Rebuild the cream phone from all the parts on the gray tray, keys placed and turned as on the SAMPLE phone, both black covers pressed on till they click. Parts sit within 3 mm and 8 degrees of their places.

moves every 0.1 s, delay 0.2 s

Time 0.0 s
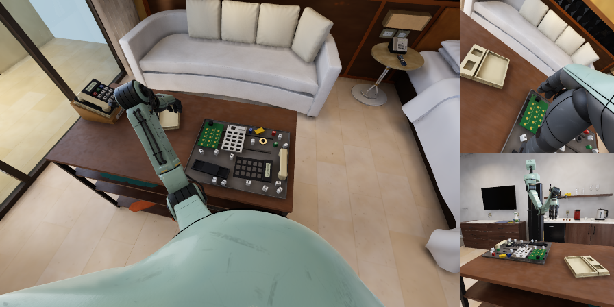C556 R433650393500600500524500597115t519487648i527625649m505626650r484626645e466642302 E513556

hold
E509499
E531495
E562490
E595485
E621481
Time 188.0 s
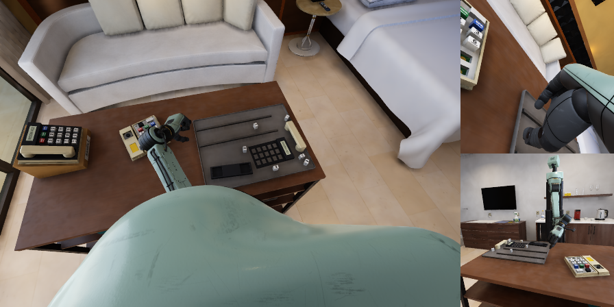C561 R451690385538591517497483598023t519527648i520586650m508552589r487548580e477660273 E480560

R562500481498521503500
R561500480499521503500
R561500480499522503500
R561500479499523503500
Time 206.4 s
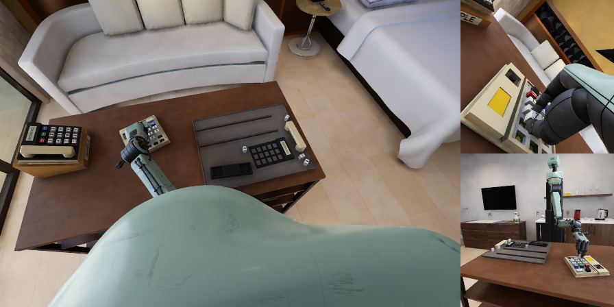C561 R396699383503593537450469581002t520541648i521571649m508554576r487552568e469658274 E480560

R499506498501502501500
R499506499
R499504500
R500503500
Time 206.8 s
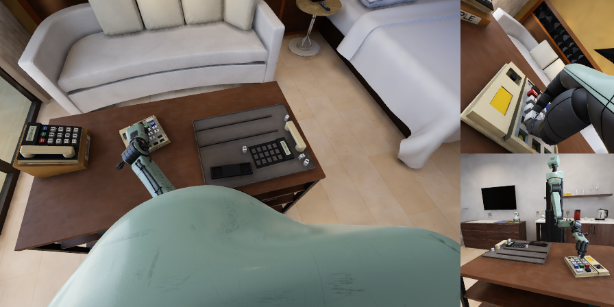C561 R396700382503592538451468581002t520541648i521571649m508554576r487552568e469658273 E480560

R500501499
R500500498
R499500498498501500500
R501501501494500502500
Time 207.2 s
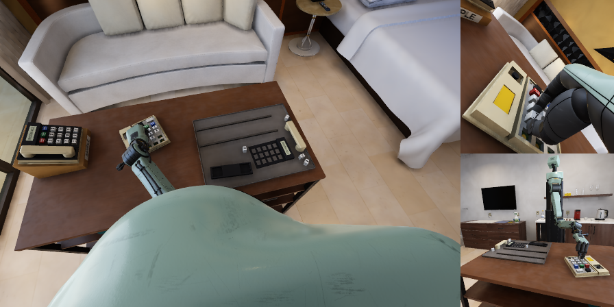C561 R396702382503592538451468581002t520541648i521571649m508554576r487552568e469658273 E480560

R502501504490499505500
R503502505488499508500t503509498m500501499
R504502505488499508500
R503501503493499505500
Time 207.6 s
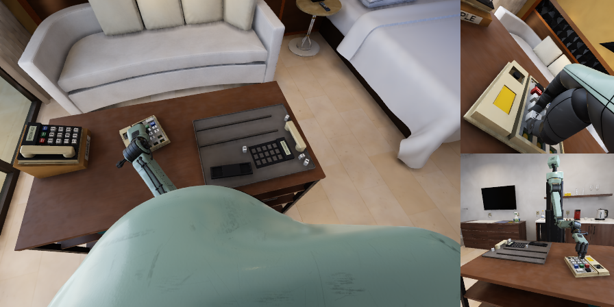C561 R396702382500595530452473584002t519541648i521571649m508554576r487552568e469658275 E480560

hold
hold
hold
Rt501507498i501492498
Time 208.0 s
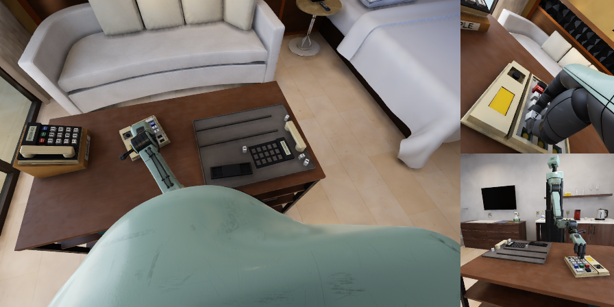C561 R396702383491598520453479586003t520541648i521571649m508555576r487552568e469657278 E480560

R500502500t500502499i500497499
Rt500499500i500500499
R500501500499500501500i500501500
Rt500498500
